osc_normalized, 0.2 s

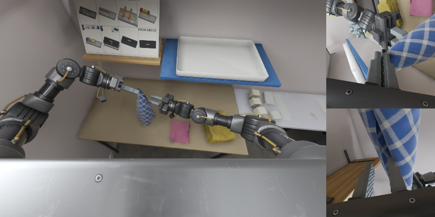R 524 69 1020, 41 91 -11, -91 41 0, 24. L 496 133 1126, -8 -90 -44, 50 34 -79, 2. Base. Head 0 60. Camera 117 0 1620, 50 0 -87, 0 -100 0

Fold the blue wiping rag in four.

[0.020, 0.053, -0.011, 0.000, 0.000, 0.000, 0.57, 0.000, 0.000, 0.000, 0.000, 0.000, 0.000, 0.91, 0.000, 0.000, 0.000, 0.000, 0.000]
